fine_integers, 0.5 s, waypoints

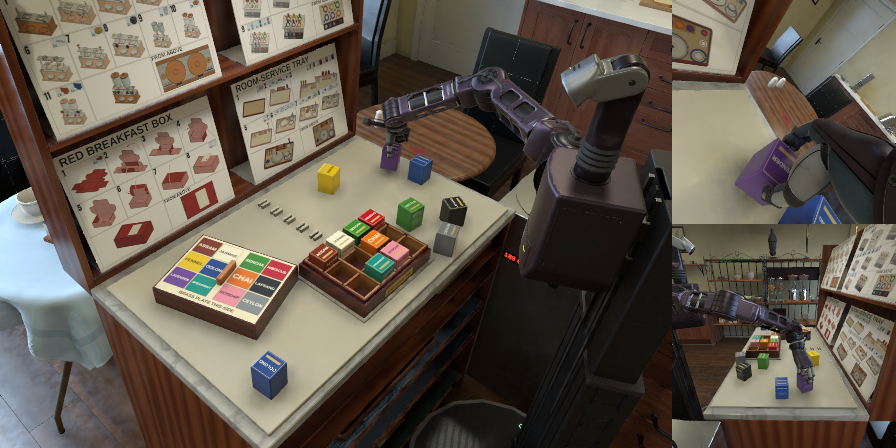R 488 -533 88, 0 0 -100, -2 -100 0, 47, tips 13 10 105, 20 69 105, 6 69 105, -8 34 49, -18 33 44. Base. Camera 277 918 994, 19 -74 -64, -96 -28 3
48849,-53287,8752,31411,-275,28,4668,1296,1008,10459,2035,6939,10525,553,6934,10522,-817,3415,4878,-1777,3336,4425,0,0,0

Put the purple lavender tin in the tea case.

48799,-53301,16068,31415,-276,38,3186,1388,3205,10052,1956,5894,10422,514,5687,10281,-840,3423,4867,-1773,3466,4309,35,4,3
